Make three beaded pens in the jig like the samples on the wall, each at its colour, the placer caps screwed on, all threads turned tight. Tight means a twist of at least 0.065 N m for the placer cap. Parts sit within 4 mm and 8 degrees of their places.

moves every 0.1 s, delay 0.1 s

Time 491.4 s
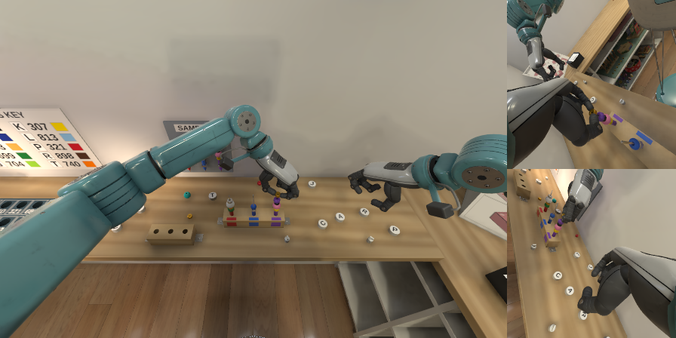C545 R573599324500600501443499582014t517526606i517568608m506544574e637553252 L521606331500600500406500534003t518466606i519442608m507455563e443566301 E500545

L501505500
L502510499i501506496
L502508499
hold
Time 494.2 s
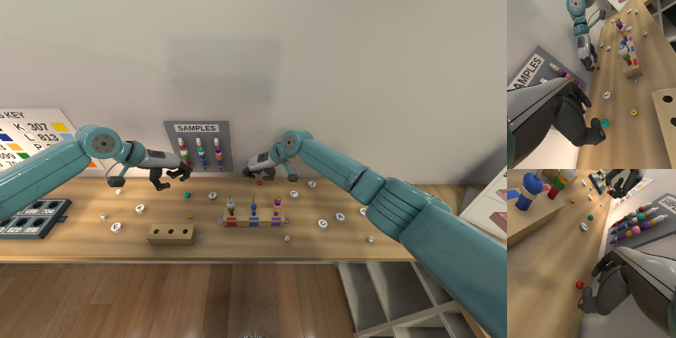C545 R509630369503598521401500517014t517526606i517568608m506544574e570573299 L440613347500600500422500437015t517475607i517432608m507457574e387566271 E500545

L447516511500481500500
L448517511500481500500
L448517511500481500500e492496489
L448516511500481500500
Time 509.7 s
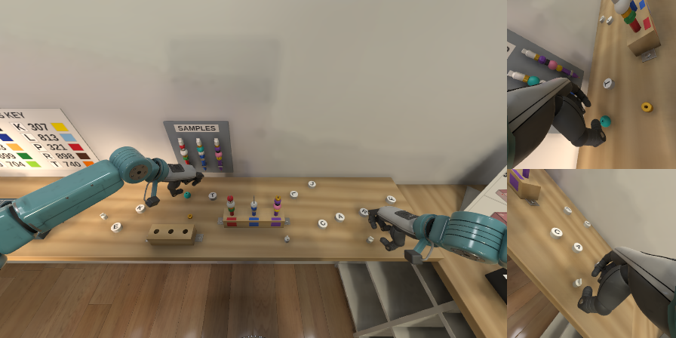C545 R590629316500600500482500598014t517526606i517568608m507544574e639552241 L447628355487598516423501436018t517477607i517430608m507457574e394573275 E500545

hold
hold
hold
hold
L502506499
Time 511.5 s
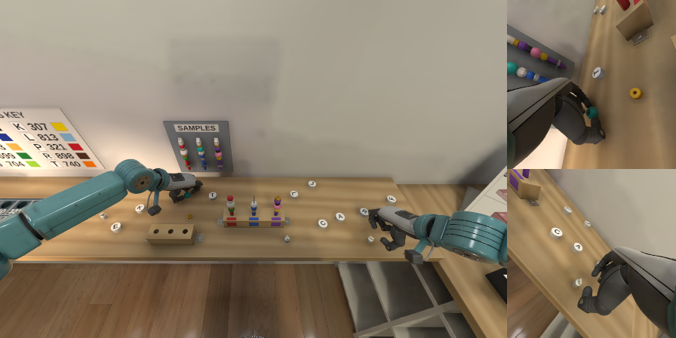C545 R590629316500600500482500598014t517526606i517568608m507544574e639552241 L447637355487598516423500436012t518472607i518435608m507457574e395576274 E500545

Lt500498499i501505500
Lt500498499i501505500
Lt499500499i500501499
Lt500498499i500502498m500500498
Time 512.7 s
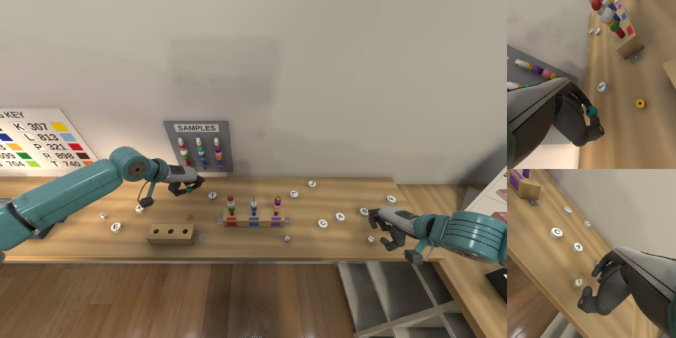C545 R590629316500600500482500598014t517526606i517568608m507544574e639552241 L454625352491598518411500454007t518469606i518438608m507456566e394571277 E500545

L530478488500518500500
L529478487500519500500
L530478487500519500500m500499498
L530479488500518500500
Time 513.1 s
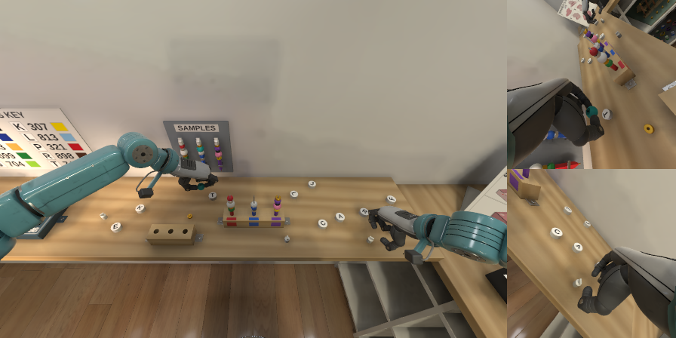C545 R590629316500600500482500598014t517526606i517568608m507544574e639552241 L467615347496598521402500480007t518469606i518438608m507456564e398569282 E500545

L531480488499518500500
L531481487499518500500
L532482487500518500500
L532483487500518500500
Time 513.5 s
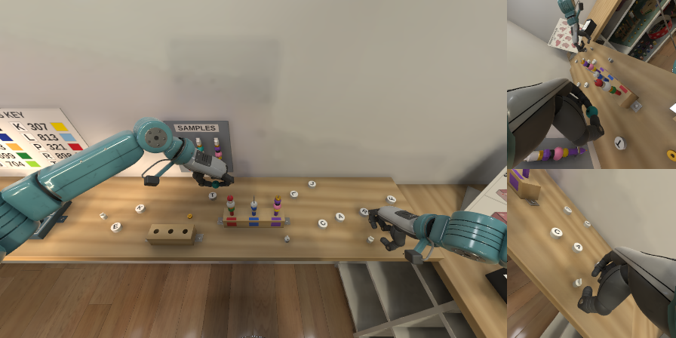C545 R590629316500600500482500598014t517526606i517568608m507544574e639552241 L481607341501598521400500507007t518469606i518438608m507455563e405567288 E500545

L533485487499518500500
L534487487500518500500e525493516
L534490486500519500500e526493515
L533492486500518500500
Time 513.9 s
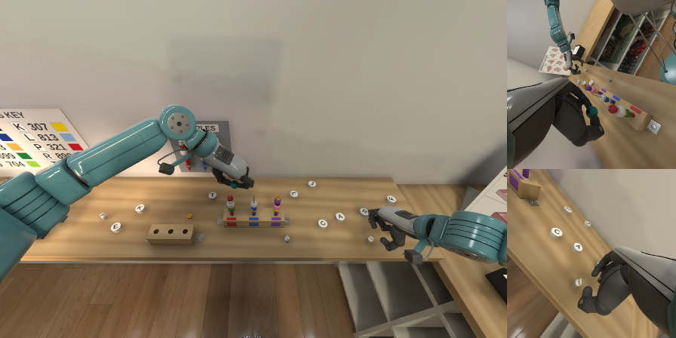C545 R590629316500600500482500598014t517526606i517568608m507544574e639552241 L497601335508598519407500538007t518469606i518438608m507455563e415565295 E500545

L528495489500514500500
L522497492500511500500
L512499495
hold
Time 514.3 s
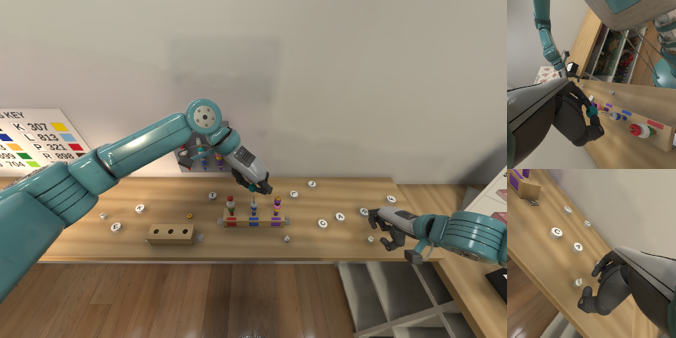C545 R590629316500600500482500598014t517526606i517568608m507544574e639552241 L505600332510598518413500549007t518469606i518438608m507455563e424564299 E500545

hold
hold
hold
L499506500
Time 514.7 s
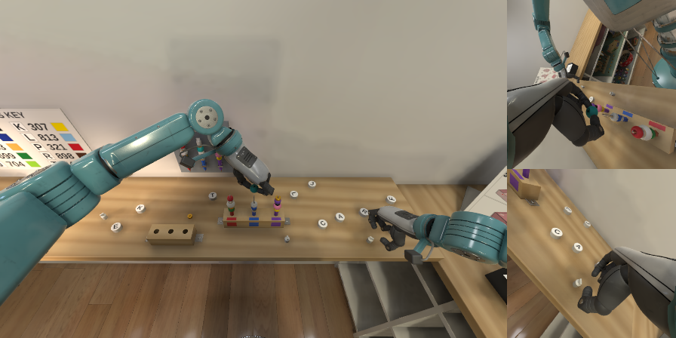C545 R590629316500600500482500598014t517526606i517568608m507544574e639552241 L505600332510598518413500549007t518469606i518438608m507455563e424564299 E500545

L499513500
L499514500
L500512500498500500500
L500513501494501503500t499497499i501507497
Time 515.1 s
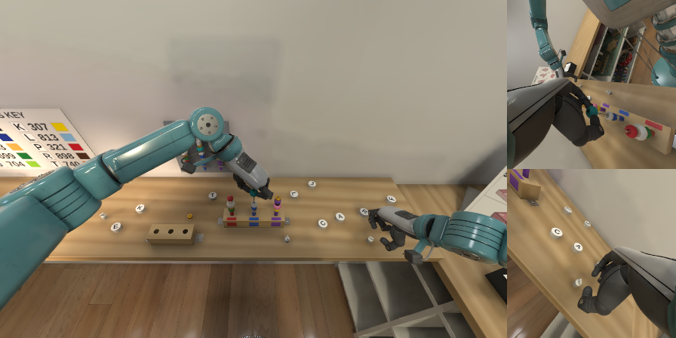C545 R590629316500600500482500598014t517526606i517568608m507544574e639552241 L505605332510598517413500549007t518469606i518438608m507455563e424567298 E500545

L500515501489501506500
L501516500488500507500
L501515500490500506500
L500509500495500504500
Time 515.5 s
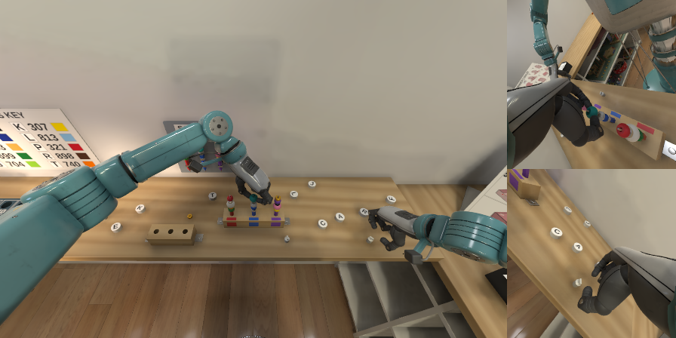C545 R590629316500600500482500598014t517526606i517568608m507544574e639552241 L505612331501600500413501550008t517469607i518438608m507455563e432567299 E500545

hold
hold
hold
L500501500499500500500t500498499i500503499
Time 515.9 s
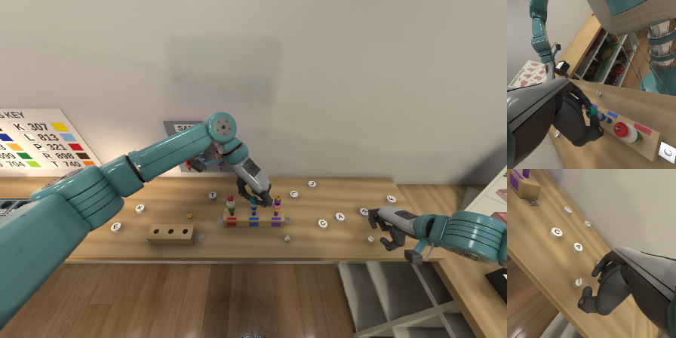C545 R590629316500600500482500598014t517526606i517568608m507544574e639552241 L505612331500600500413500550008t517469607i518438608m507455563e433567300 E500545

Lt500500499i500501500
Lt500501500i500499500
L500498500t500502500i500499499
L500490500t500503500i500498499
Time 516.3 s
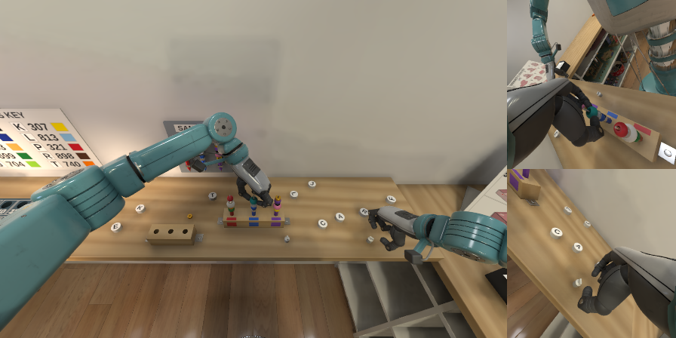C545 R590629316500600500482500598014t517526606i517568608m507544574e639552241 L505612331500600499413500550010t517471607i518436608m507455563e433567300 E500545

L499481500500499500500t500503500i500497500
L496476500500495500500t499506500i499494500m500501504
L490476501500491500500t499504500m500502507
L479483503500488500500t500502500m500502507e472492496
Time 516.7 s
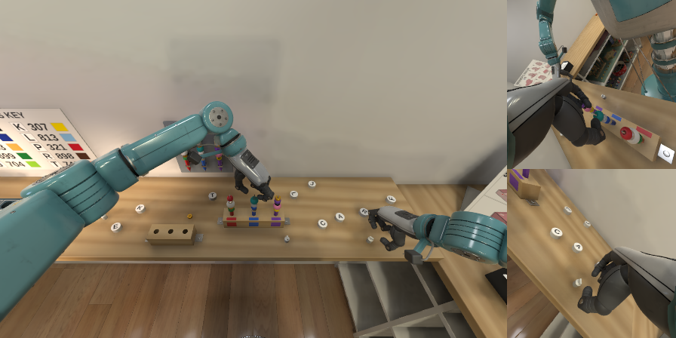C545 R590629316500600500482500598014t517526606i517568608m507544574e639552241 L503603331500600500410500544018t517477607i517431608m507457567e429564300 E500545

L469492504500486500500m499500506
L463499504500484500500m499499505
L460503505500483500500
L459506505500482500500
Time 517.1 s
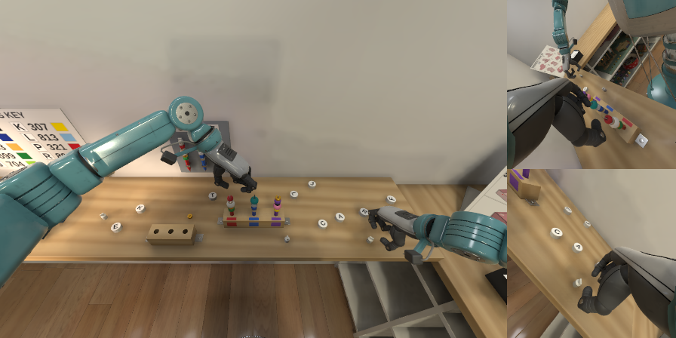C545 R590629316500600500482500598014t517526606i517568608m507544574e639552241 L488602333500600500402500522018t517477607i517430608m506457574e413563295 E500545

L460508505500482500500
L460511505500483500500
L461514505500483500500
L463517504499482500500e473501477
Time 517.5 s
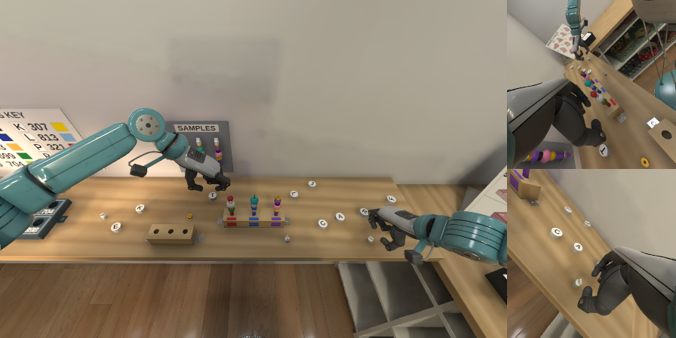C545 R590629316500600500482500598014t517526606i517568608m507544574e639552241 L470606335500600500400500495018t517477607i517430608m506456574e399565285 E500545

L465521504499482500500e476501477
L469526504500483500500e480504478
L473530503500483500500
L480534502500483500500
